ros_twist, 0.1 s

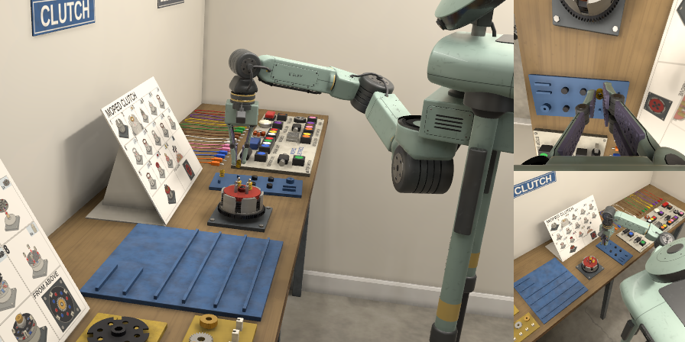R 709 -56 920, 1 -1 -100, 90 43 0, 11. Base. Camera -13 1371 1426, 40 -86 -32, -89 -44 6

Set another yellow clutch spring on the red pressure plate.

twist: {linear: {x: -0.094, y: 0.189, z: 0.072}, angular: {x: 0.00, y: 0.02, z: 0.69}}
gripper: {position: 0.009}
cmd_vel: {linear: {x: 0.000, y: 0.000}, angular: {z: 0.00}}
